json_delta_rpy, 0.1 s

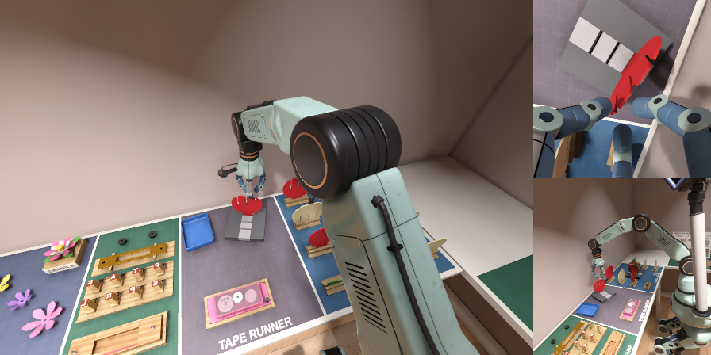R 558 98 159, -1 2 -100, 95 -30 -2, 22, tips 0 -19 147, 16 9 146, -16 10 147. Base. Camera 56 188 689, 71 -20 -68, -28 -96 0

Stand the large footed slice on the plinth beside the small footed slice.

{"arm": {"position": {"x": -7.7, "y": -21.4, "z": 1.5}, "rotation": {"roll": -0.3, "pitch": -0.2, "yaw": 1.7}, "grip": 0.16}}
